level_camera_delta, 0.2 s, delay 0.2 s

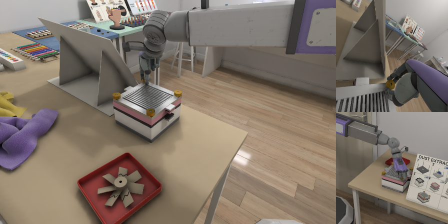R -65 339 673, 0 100 -1, -27 1 96, 18, tips 15 31 121, 24 64 123, 6 64 122, -9 29 71, -16 30 61. Base. Camera 1216, 3 58 81, 100 -5 0

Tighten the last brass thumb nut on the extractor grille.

R500499500501549499485t503516494i498489497m500491497r500499494l500501497 B500500500
